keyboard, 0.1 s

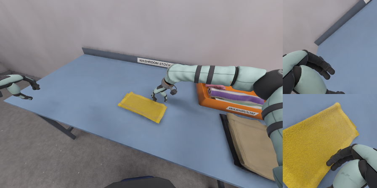R 123 437 367, 29 95 -12, -87 32 37, 49, tips 13 9 105, 18 70 105, 4 70 105. L -438 284 270, -1 98 18, 8 18 -98, 36, tips 13 -15 105, 17 -63 105, 3 -63 105. Base. Head -6 34. Camera 1297, 2 72 69, 100 -2 0

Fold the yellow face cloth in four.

R> a3 r7 i1 j2
